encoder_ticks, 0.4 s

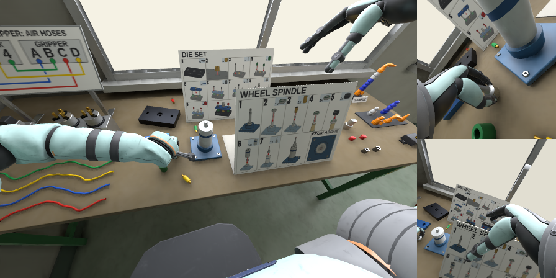R joints 126 119 -76 125 -95 88 -142, 379 -313 385, 12 46 -88, 97 -26 0, 81, tips 13 -10 103, 18 89 104, 3 90 105. L joints 90 38 -90 116 69 -93 128, 457 7 23, 0 0 -100, -99 13 0, 20, tips 12 -23 104, 20 -56 105, 5 -56 105. Torso joints 225. Base. Head -15 44. Camera 148 -23 491, 59 -19 -79, -26 -96 4
3486,3400,1179,3470,964,3054,427,81,13,-10,103,18,89,104,3,90,105,3076,2475,1022,3363,2834,995,3509,20,12,-23,104,20,-56,105,5,-56,105,225,0,0,2048,1873,2546

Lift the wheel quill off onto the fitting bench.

3486,3400,1179,3470,964,3053,427,81,13,-10,103,18,89,104,3,90,105,3071,2474,1020,3359,2826,999,3506,25,12,-20,104,20,-59,105,5,-59,105,225,0,0,2048,1874,2546
